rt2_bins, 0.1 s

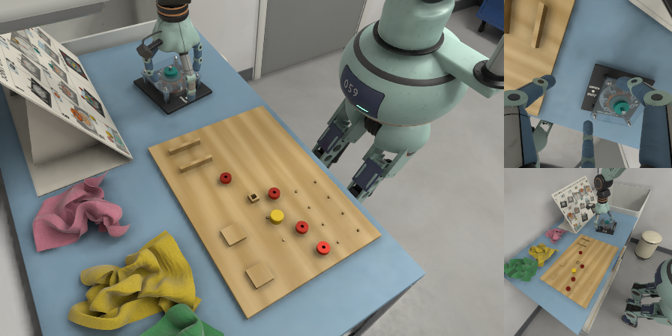R 492 -164 95, 0 -1 -100, -7 -100 1, 100, tips 0 -62 147, 48 28 147, -49 28 147. Base. Camera 739 479 606, -38 -52 -77, -85 53 6

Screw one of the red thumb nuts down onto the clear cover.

0 130 147 124 128 128 162 107 128 130 128 126 127 128 130 127 128 128 128 128
